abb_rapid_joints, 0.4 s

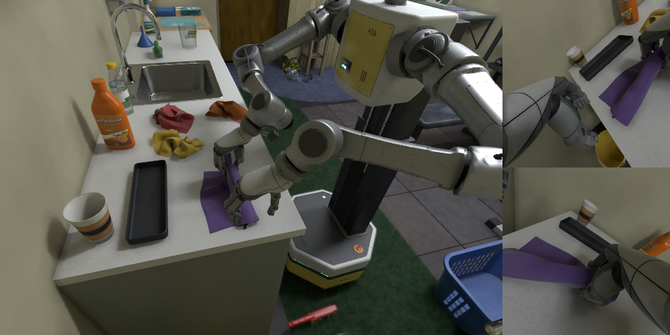R joints 70 11 -81 93 27 -87 103, 615 170 960, 7 8 -99, 100 -3 7, 0, tips 17 39 134, 26 56 136, 6 52 135, -11 51 132. L joints 32 81 -40 123 55 -56 45, 598 388 1030, -1 0 -100, -98 19 1, 60, tips 12 -13 134, 25 -89 135, 6 -89 135, -11 -89 132. Torso joints 792. Base. Camera 727 755 1505, -23 -72 -66, -96 28 3
T_ROB_R: MoveAbsJ [70.1,10.6,-81.5,93.2,27.1,-87.1,102.7], vmax, fine, tool0;
T_ROB_R: g_MoveTo 0.0;
T_ROB_R: Set_thumb [16.6,39.0,134.4];
T_ROB_R: Set_index [25.8,56.3,136.0];
T_ROB_R: Set_middle [6.1,51.5,134.8];
T_ROB_R: Set_ring [-10.9,51.4,131.7];
T_ROB_L: MoveAbsJ [31.7,81.1,-40.1,122.6,55.1,-56.3,45.0], vmax, fine, tool0;
T_ROB_L: g_MoveTo 60.0;
T_ROB_L: Set_thumb [12.4,-13.0,134.1];
T_ROB_L: Set_index [24.8,-89.1,135.5];
T_ROB_L: Set_middle [6.1,-89.2,135.4];
T_ROB_L: Set_ring [-11.4,-89.2,131.6];
Set_torso [791.9];
Set_base [0.0,0.0,0.0];

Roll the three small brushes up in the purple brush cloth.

T_ROB_R: MoveAbsJ [70.5,11.3,-75.4,90.5,40.9,-83.7,95.8], vmax, fine, tool0;
T_ROB_R: Set_thumb [16.6,44.0,133.4];
T_ROB_R: Set_index [24.1,50.3,134.0];
T_ROB_R: Set_middle [6.1,50.5,134.8];
T_ROB_R: Set_ring [-10.9,52.3,131.6];
T_ROB_L: MoveAbsJ [31.6,81.0,-40.2,122.6,55.0,-56.3,45.0], vmax, fine, tool0;
T_ROB_L: Set_thumb [12.7,-13.0,134.1];
T_ROB_L: Set_index [24.8,-89.6,135.5];
T_ROB_L: Set_middle [6.1,-89.1,135.3];
T_ROB_L: Set_ring [-11.4,-89.4,131.6];
